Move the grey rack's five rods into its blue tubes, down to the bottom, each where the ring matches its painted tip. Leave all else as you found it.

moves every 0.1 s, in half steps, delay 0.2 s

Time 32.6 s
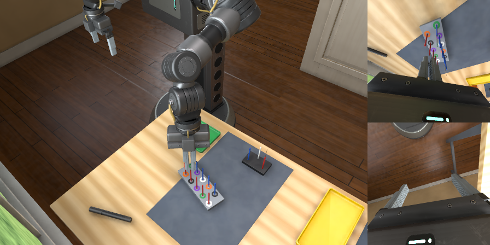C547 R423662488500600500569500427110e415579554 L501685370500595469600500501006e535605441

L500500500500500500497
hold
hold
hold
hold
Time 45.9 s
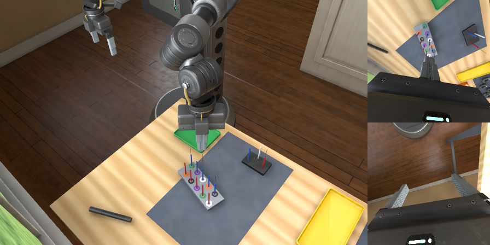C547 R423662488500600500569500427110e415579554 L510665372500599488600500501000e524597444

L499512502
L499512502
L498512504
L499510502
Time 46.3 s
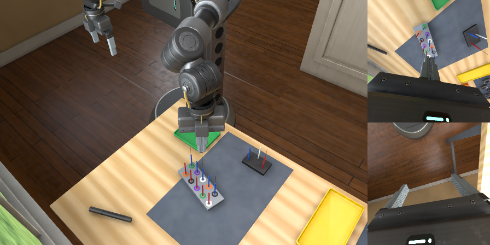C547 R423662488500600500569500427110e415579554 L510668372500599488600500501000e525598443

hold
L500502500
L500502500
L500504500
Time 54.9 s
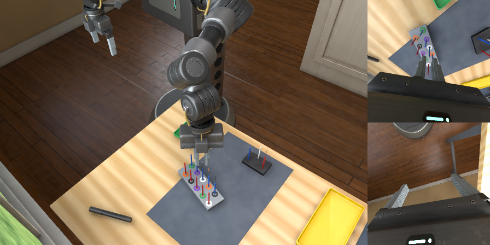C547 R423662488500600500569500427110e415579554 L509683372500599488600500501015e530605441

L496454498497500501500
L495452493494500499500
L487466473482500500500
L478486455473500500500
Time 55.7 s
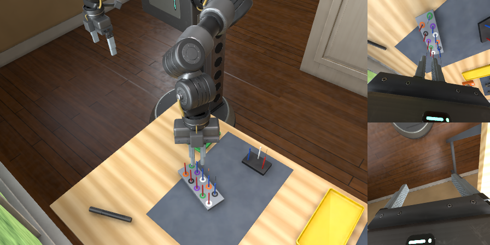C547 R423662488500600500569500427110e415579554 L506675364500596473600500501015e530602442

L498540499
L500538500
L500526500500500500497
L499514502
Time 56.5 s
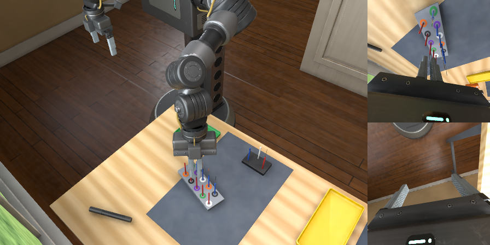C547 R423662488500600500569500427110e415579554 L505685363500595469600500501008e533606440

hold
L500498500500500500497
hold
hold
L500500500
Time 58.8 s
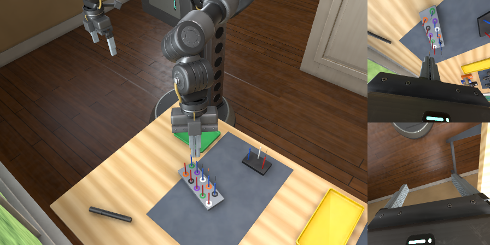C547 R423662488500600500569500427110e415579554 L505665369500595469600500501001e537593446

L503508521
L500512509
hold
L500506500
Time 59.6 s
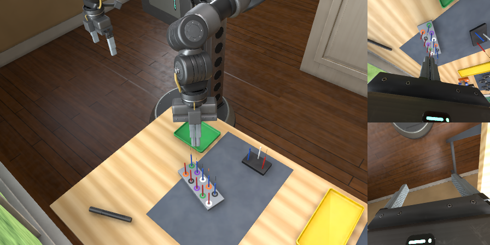C547 R423662488500600500569500427110e415579554 L506667377500595469600500501001e543593447

L499504502
L500506500
L500508500
L500508500
L500508500
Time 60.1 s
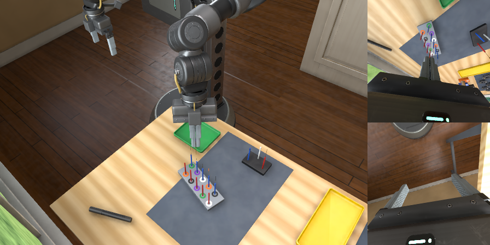C547 R423662488500600500569500427110e415579554 L506668377500595469600500501001e543594447

L502508501
L502508501
L499506502
L500506500
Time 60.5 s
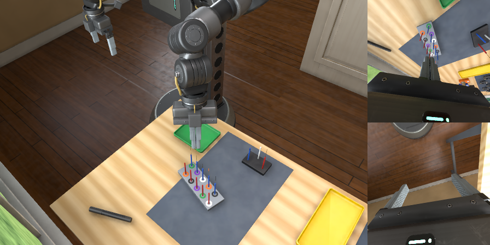C547 R423662488500600500569500427110e415579554 L506670377500595469600500501001e543594446

hold
L500502500
hold
hold
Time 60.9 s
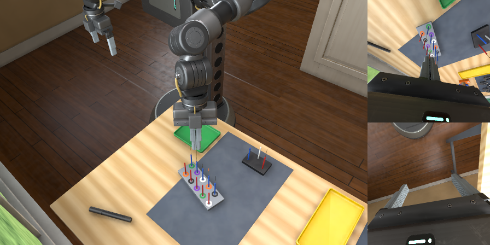C547 R423662488500600500569500427110e415579554 L506671377500595469600500501001e543595446

L499510502
L499520502
L500536500
L500546500
L502552501
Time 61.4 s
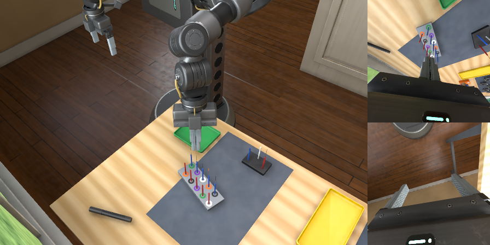C547 R423662488500600500569500427110e415579554 L506674377500595469600500501001e544597445

L502548501
L500534500
L499522502
L499510502
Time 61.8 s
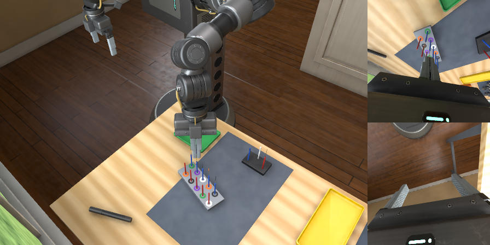C547 R423662488500600500569500427110e415579554 L506683377500595469600500501001e544601443

L499504502500500500514
hold
hold
hold
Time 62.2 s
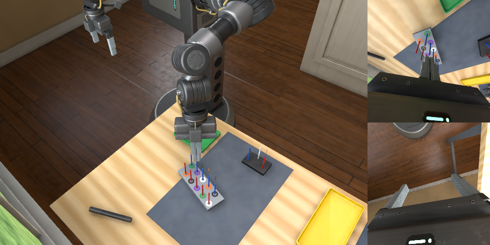C547 R423662488500600500569500427110e415579554 L506685377500595469600500501006e544602443

hold
hold
L500486500
L500470500
L499448502
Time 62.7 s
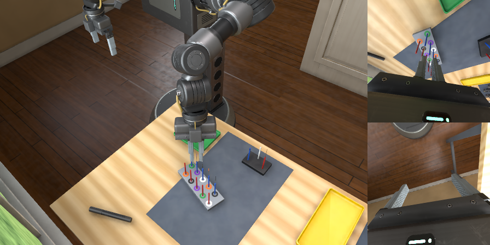C547 R423662488500600500569500427110e415579554 L506685377500595469600500501015e544601443

L499434506500500500540
L500426518500500500540
L500426531500500500540
L500436545500500500540
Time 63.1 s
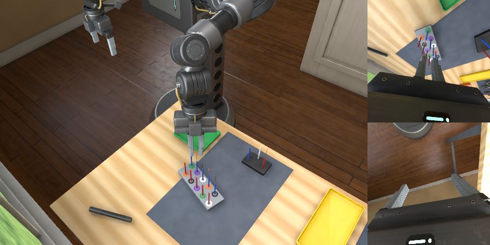C547 R423662488500600500569500427110e415579554 L506675377500595469600500501019e545596446

L500450549501500498540
L501466543501500498540
L502476532501500498540
L501486521500500500526
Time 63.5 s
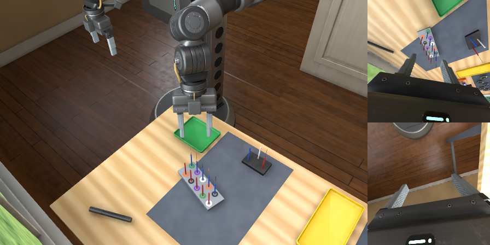C547 R423662488500600500569500427110e415579554 L506664386500595469600500501076e549590450

L499494511
L500498504
hold
hold
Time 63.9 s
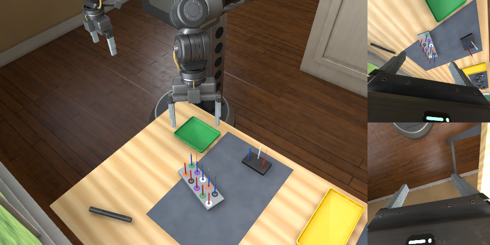C547 R423662488500600500569500427110e415579554 L506661389500595469600500501110e551588451

hold
hold
hold
hold
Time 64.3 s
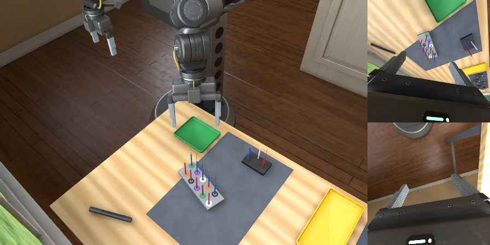C547 R423662488500600500569500427110e415579554 L506661389500595469600500501110e551588451

hold
hold
hold
hold
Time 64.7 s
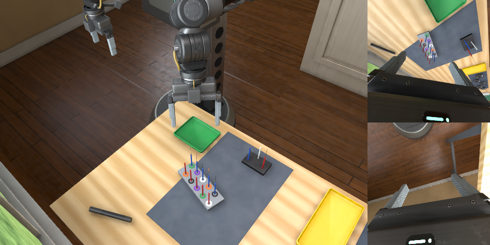C547 R423662488500600500569500427110e415579554 L506661389500595469600500501110e551588451

done
